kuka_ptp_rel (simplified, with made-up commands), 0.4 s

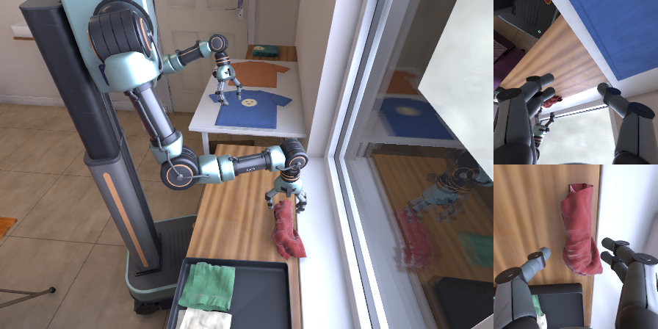R joints 7 12 86 14 -93 17, 460 -310 106, 1 3 -100, 95 -31 0, 77, tips 0 -48 146, 12 46 147, -12 46 147. L joints -8 23 124 44 -99 -131, 388 217 242, 14 -37 -92, 87 49 -7, 65, tips 0 42 145, 12 -40 146, -12 -40 146. Torso joints 826. Base. Camera 176 -884 846, 19 73 -66, 97 -24 1

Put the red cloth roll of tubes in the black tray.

R: PTP_REL {A1 1.09, A2 -1.16, A3 -5.69, A4 -1.20, A5 4.48, A6 -1.17}
R: GRIP(77.2)
L: GRIP(64.6)
